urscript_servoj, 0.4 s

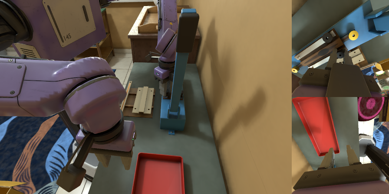R joints 123 64 48 105 -52 -90 -45, 487 -338 185, 0 0 -100, -96 -28 0, 40. L joints 106 15 55 92 -54 -70 61, 486 34 102, 0 0 -100, -44 -90 0, 23. Torso joints 772. Base. Camera 624 -451 524, -32 67 -67, 91 40 -4
servoj([2.1514, 1.1233, 0.8389, 1.8367, -0.9153, -1.5789, -0.7850]) # right
rq_move(147) # right
servoj([1.8521, 0.2560, 0.9628, 1.6098, -0.9450, -1.2258, 1.0727]) # left
rq_move(191) # left
set_torso([0.772])
set_base([0.000, 0.000, 0.0000])

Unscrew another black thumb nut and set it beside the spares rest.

servoj([2.1491, 1.1233, 0.8387, 1.8359, -0.9173, -1.5758, -0.7867]) # right
servoj([1.9774, 0.1499, 0.8017, 1.6051, -0.8010, -1.0727, 1.9368]) # left
rq_move(204) # left
set_torso([0.773])
set_base([0.000, 0.000, -0.0002])
